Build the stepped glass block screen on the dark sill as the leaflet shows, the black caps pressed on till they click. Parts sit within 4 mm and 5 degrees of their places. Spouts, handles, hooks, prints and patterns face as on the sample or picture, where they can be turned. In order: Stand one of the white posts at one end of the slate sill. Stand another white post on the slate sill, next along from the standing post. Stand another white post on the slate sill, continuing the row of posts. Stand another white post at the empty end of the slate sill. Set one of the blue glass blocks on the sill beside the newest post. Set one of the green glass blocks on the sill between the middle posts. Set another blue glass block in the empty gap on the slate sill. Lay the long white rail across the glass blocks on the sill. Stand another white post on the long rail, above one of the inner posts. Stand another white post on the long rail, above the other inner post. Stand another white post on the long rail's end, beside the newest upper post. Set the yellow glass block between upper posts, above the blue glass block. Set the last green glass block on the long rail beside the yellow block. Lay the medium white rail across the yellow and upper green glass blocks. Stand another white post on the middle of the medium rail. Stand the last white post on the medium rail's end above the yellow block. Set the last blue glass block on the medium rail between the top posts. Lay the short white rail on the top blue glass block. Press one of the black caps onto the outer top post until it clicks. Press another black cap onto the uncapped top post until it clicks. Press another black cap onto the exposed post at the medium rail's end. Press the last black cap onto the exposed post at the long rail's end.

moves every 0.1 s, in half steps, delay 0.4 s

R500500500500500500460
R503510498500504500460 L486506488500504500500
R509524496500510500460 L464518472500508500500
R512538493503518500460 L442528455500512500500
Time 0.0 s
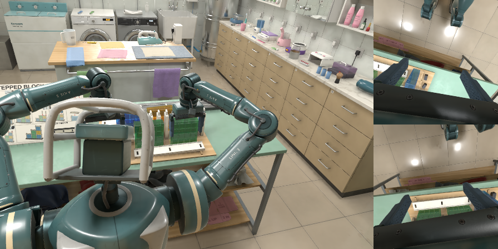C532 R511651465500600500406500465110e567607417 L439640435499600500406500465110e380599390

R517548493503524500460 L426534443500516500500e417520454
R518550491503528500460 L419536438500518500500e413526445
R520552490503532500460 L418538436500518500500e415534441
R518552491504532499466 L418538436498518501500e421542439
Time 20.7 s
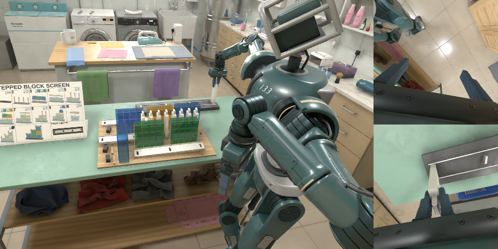C532 R559681650496599511404499472020e592588586 L540625376500600500444500417110e583593317

R500452500
R500442497
R497442492
R491452482500498500500
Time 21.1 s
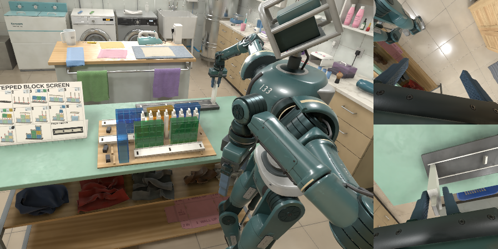C532 R559680650496599511404499472029e592588586 L540625376500600500444500417110e583593317

R485462466
R475468446
R467472428
R460478412
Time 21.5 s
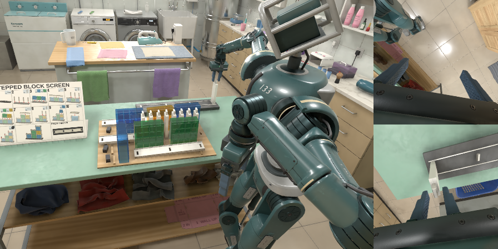C532 R559669649496599511404499472029e596582585 L540625376500600500444500417110e583593317

R458484402e516460481
R455490399e508466484
R455494399e501472487
R457500398499502498500e494478492
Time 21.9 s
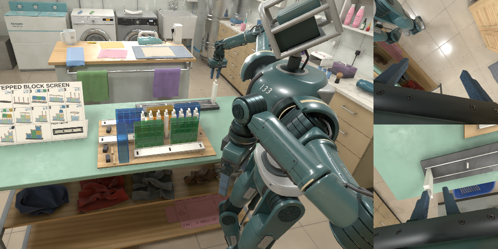C532 R554661638496599511404499472029e601572582 L540625376500600500444500417110e583593317

R457502398
R459506396
R461510397
R463514396498502501500
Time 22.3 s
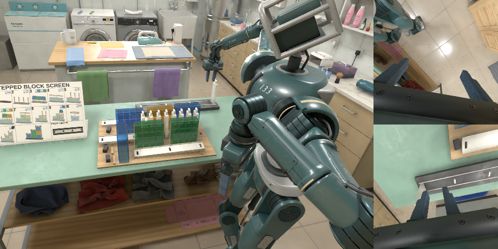C532 R546658616496599512404500472029e603564578 L540625376500600500444500417110e583593317

R464520397
R466524396
R469528401498502501500
R471528403
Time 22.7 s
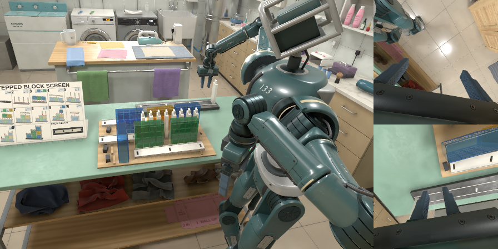C532 R537659594497599512404500473029e600561577 L540625376500600500444500417110e583593317

R473526416
R480524435
R488518459501502502500
R494508482
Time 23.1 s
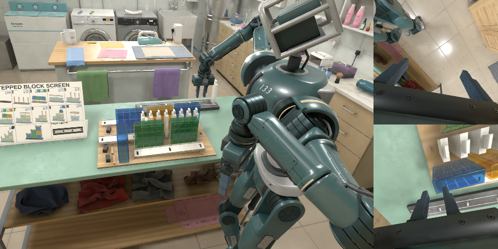C532 R531663571497599512404500473029e592566581 L540625376500600500444500417110e583593317

hold
hold
R501518502
R501538502
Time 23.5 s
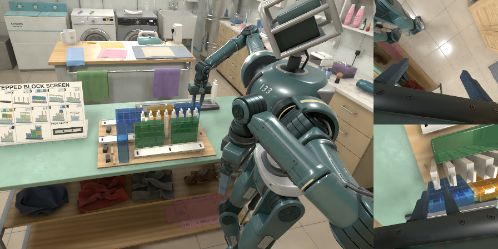C532 R526668557496599512403500474029e585579585 L540625376500600500444500417110e583593317

R500552500
R498556501
R501548502
R500534500499500498471
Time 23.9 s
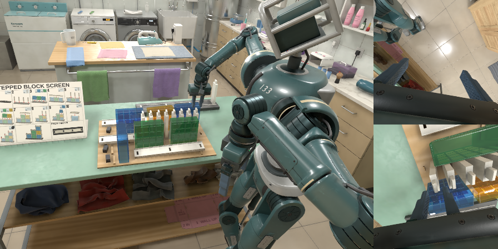C532 R526670557496599512403499474029e585580585 L540625376500600500444500417110e583593317

R500518500
R500508500
hold
hold
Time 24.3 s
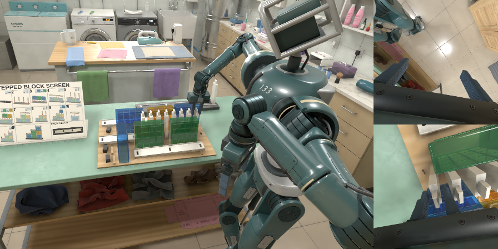C532 R526681556496599512403499474029e582588587 L540625376500600500444500417110e583593317

L500500500
hold
R501498502
R501482502
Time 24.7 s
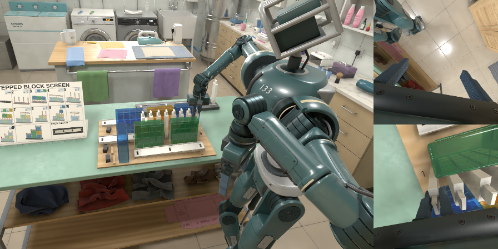C532 R526683556496599511403500474015e582590587 L540625376500600500444500417110e583593317

R500458500
R499432498
R499410498501498502500e526442491
R500396503
R500394510
R500398527499500498500
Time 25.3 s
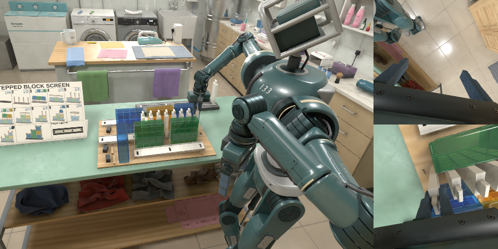C532 R526677557497599512403500474015e582587586 L540625376500600500444500417110e583593317

R499408546
R499424570
R501444589500498500500
R499470603
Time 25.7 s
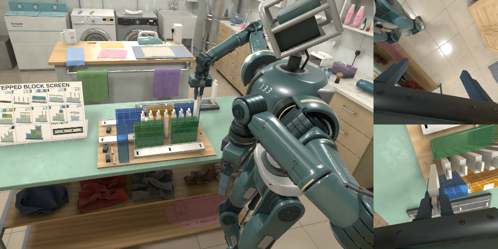C532 R526655558496599512404499473015e589573584 L540625376500600500444500417110e583592317

R497492607
R495512608
R494526604
R495540601
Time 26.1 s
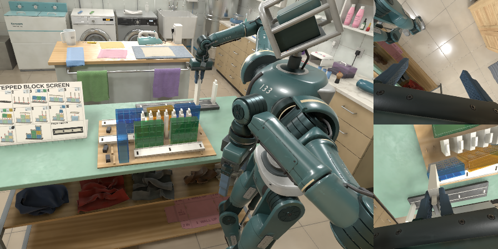C532 R526641575496599511404499473015e598564579 L540625376500600500444500417110e583593317

R495550598
R494556594
R495560591
R494564589
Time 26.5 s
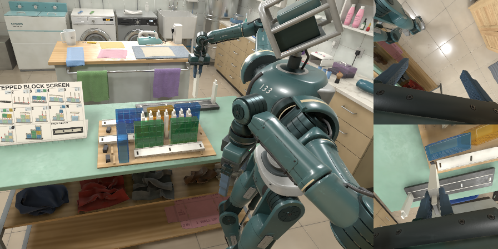C532 R524644598496599511404499473015e598566580 L540625376500600500444500417110e583593317

R494566589
R494564586501498502500
R495560578
R497550557
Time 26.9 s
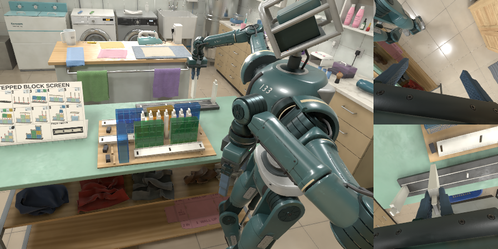C532 R522656618496599511404499473015e591576584 L540625376500600500444500417110e583593317

R497540537502500499500
R499522518
hold
hold
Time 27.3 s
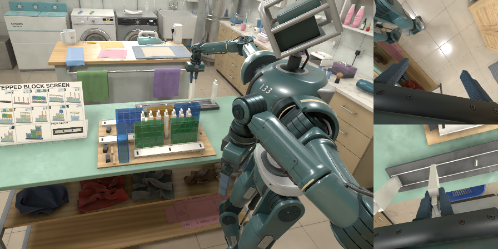C532 R520669635495599511404499471015e583592587 L540625376500600500444500417110e583593317

hold
hold
R497504500
R497510500
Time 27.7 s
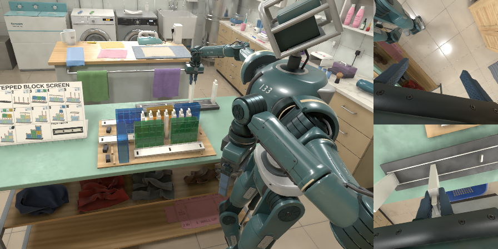C532 R520673639496599511404499471015e579599587 L540625376500600500444500417110e583593317

R497512500
R497512500
R499510498
R499510498
R500510500
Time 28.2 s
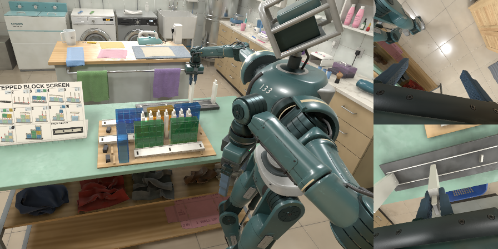C532 R520674639496599512404499471015e578599587 L540625376500600500444500417110e583593317

R500512500
R500512500
R500512500
R500510500
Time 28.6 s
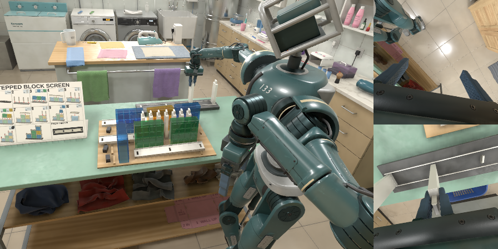C532 R519676639496599512404499471015e578601586 L540625376500600500444500417110e583592317

R500508500
hold
hold
R500502500499500498514
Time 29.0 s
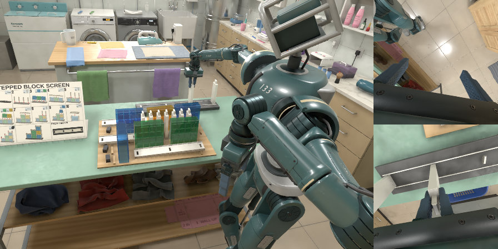C532 R519678639496599512404499471015e577602586 L540625376500600500444500417110e583592317

R500504500
hold
hold
hold
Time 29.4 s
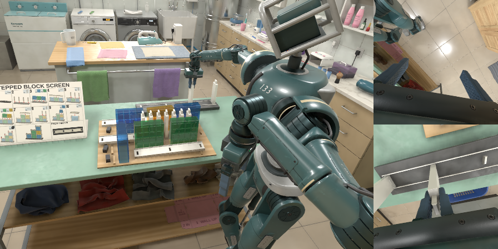C532 R519679639495599512404499471015e577603586 L540625376500600500444500417110e583592317

R500486500
R500464500
R500448500
R499444496
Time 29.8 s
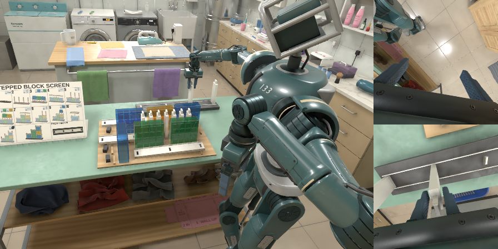C532 R519680639496599511404500471029e576603586 L540625376500600500444500417110e583593317

R499450488
R497460475
R495466456
R493470433
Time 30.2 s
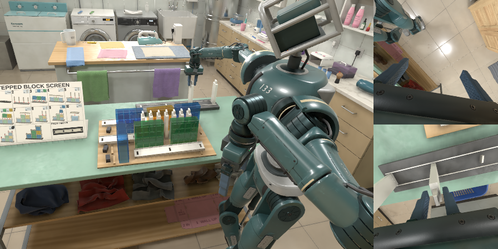C532 R519673639496599511404499471029e578600587 L540625376500600500444500417110e583592317

R492474414503500500500
R489478401
R489486397504500502500e524462492
R487490395506500501500e520474493
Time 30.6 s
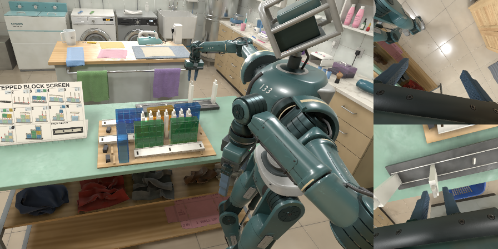C532 R519664633496599511404500471029e582592587 L540625376500600500444500417110e583592317

R487494395507502502500e509482496
R489498397507502502500
R490504396507500502500
R492510394507500502500
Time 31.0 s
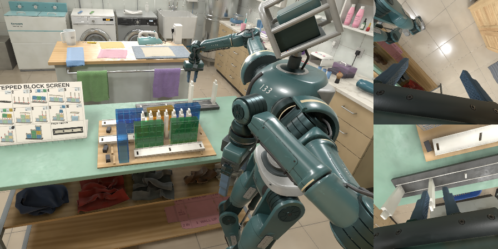C532 R518659613496599514404500472029e589581585 L540625376500600500444500417110e583593317

R493518396507502502500
R495526399507502502500
R498530402507502502500
R499534407507502502500
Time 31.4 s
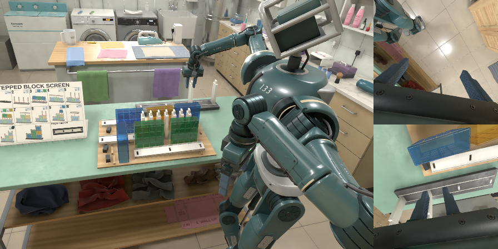C532 R516658590494598520404500472029e589578585 L540625376500600500444500417110e583593317

R499528424
R499522441503500500500
R500514466
hold
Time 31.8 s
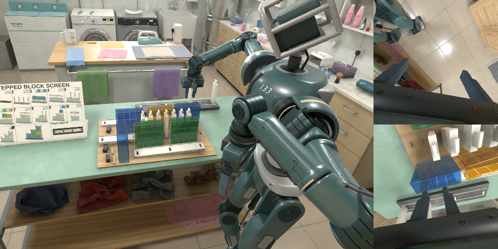C532 R516663568492596526404499473029e584588587 L540625376500600500444500417110e583593317

hold
R500504500
R500518500
R499536498
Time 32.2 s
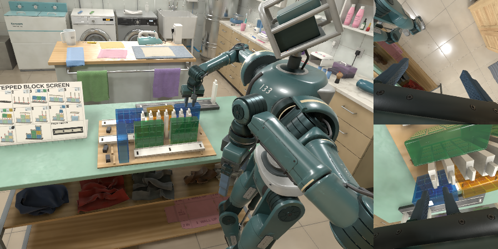C532 R515667555491595529404499473029e578601586 L540625376500600500444500417110e583593317

R500550500
R500554500
R500548500
R500534500500500500471
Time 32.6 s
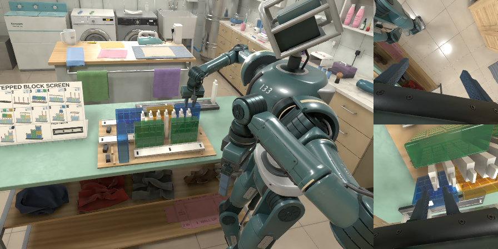C532 R515669555491595529404499473029e577602586 L540625376500600500444500417110e583593317

R500518500
R500508500
hold
hold
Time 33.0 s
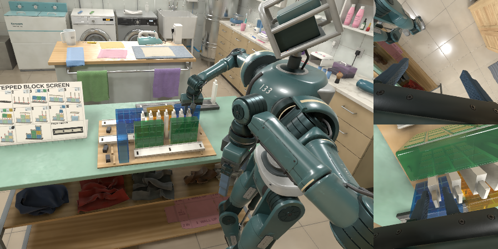C532 R515680554491596528404499473029e576608586 L540625376500600500444500417110e583593317

hold
hold
hold
R500482500
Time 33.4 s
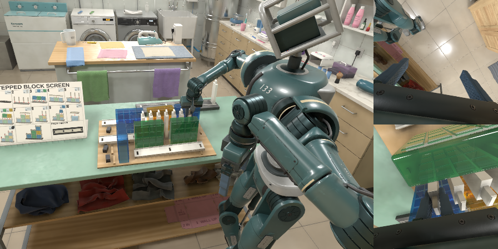C532 R515682554491595528404499473015e576609585 L540625376500600500444500417110e583593317

R500458500
R500430500
R500410500
R500396503
R498394507
R494398522
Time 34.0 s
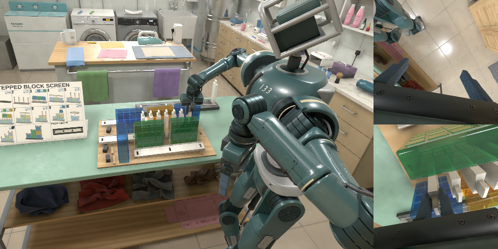C532 R515676555491596528404499473015e576607586 L540625376500600500444500417110e583593317

R487406539
R480426564500498500500
R473450585
R467472596
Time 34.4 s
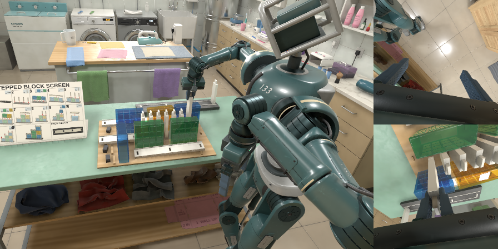C532 R515654556491595529404499473015e579598587 L540625376500600500444500417110e583593317

R465492600
R462510600
R461524598
R458536595
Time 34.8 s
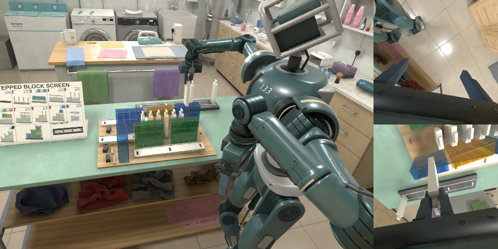C532 R510640571491596528404499473015e583590587 L540625376500600500444500417110e583593317

R456546589
R456554585
R456560582501498502500e452562488
R455564578e445554483
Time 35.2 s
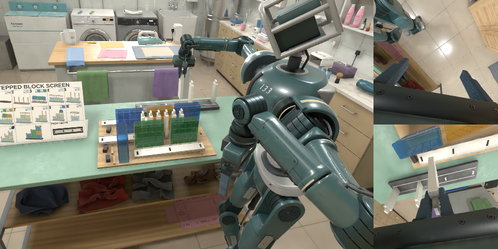C532 R501643593491596528404499473015e581593587 L540625376500600500444500417110e583593317

R455566578
R456566572
R460562564
R468552548
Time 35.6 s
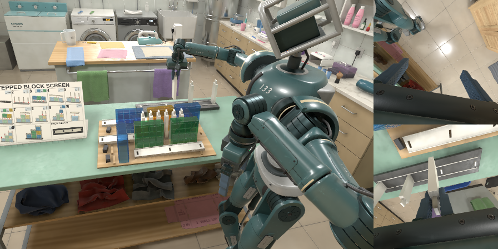C532 R492652609491596528404499472015e572606585 L540625376500600500444500417110e583593317

R480540530
R491522514
hold
hold
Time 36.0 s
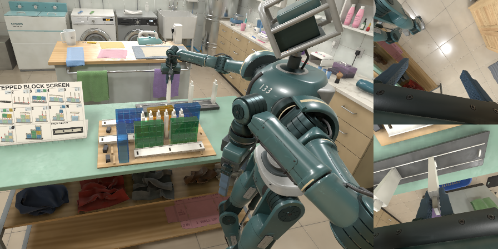C532 R481667626490595528404498471015e557616579 L540625376500600500444500417110e583593317

hold
hold
R497504500
R497508500
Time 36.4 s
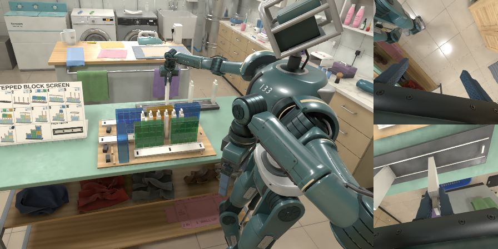C532 R479670629490595529404498471015e551617575 L540625376500600500444500417110e583593317

R498510497502500499500
R499512498
R499512498
R500510500
R500510500
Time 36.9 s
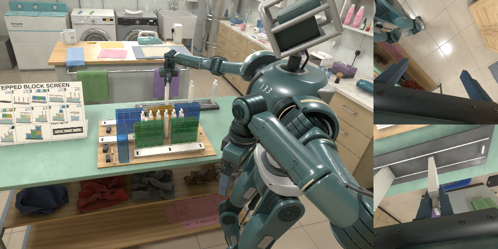C532 R478671629490595530404499471015e550617575 L540625376500600500444500417110e583593317

R500510500
R500512500
R500512500
R500512500
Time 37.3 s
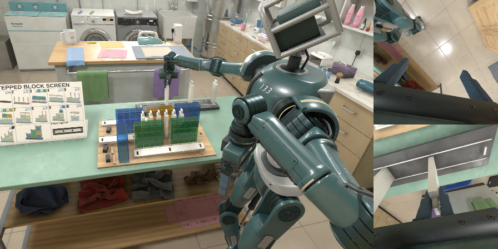C532 R478674628490595530404499471015e549618574 L540625376500600500444500417110e583593317

R500508500
hold
hold
R500504500500500500514
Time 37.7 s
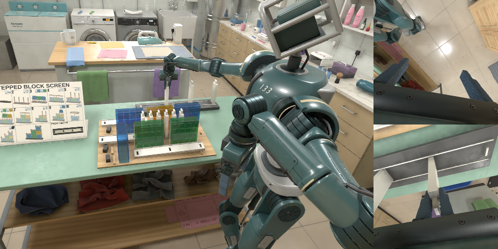C532 R478677628490595530404499471015e549619574 L540625376500600500444500417110e583593317

hold
hold
hold
hold
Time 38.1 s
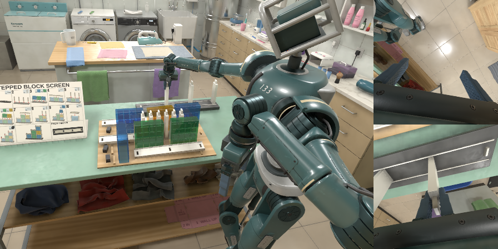C532 R478677628490595530404499471015e549619574 L540625376500600500444500417110e583592317

R500484500
R500464500
R499450498
R502448496
R506454488
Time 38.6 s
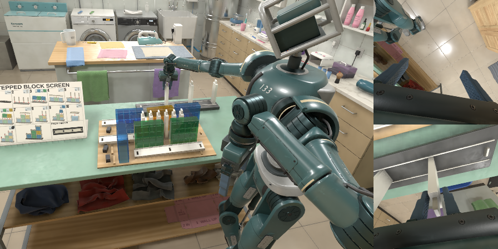C532 R478677628490595530404499471029e549619574 L540625376500600500444500417110e583593317

R508464477
R512470462
R517474445
R526478427
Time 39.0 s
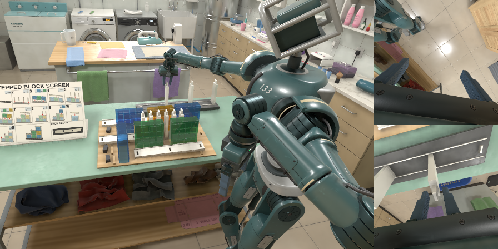C532 R478668628490595530404499471029e551616576 L540625376500600500444500417110e583593317

R531482410
R533488404
R532492402
R531498400497502500500
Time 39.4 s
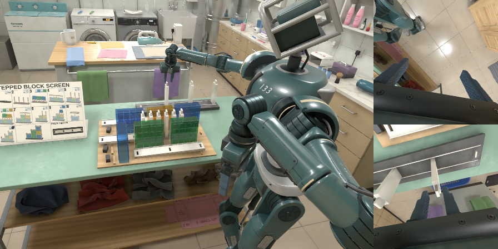C532 R482661620490595530404499471029e559614580 L540625376500600500444500417110e583593317

R531502400
R531508403
R529512401
R528518403499502498500
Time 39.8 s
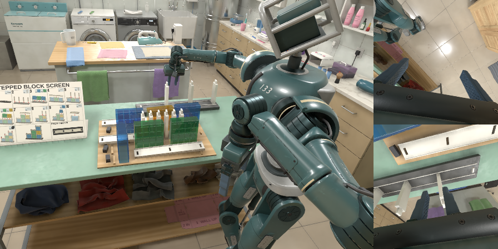C532 R489659602490595530404499471029e571608585 L540625376500600500444500417110e583592317

R526524404
R524528408
R522528415
R517522433
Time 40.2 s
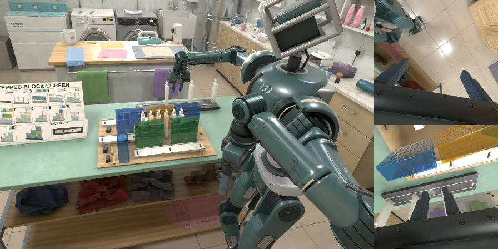C532 R496660581491595529404499472029e574605586 L540625376500600500444500417110e583592317

R513514453e488532491
R507508475
R503504490 L500500500
hold
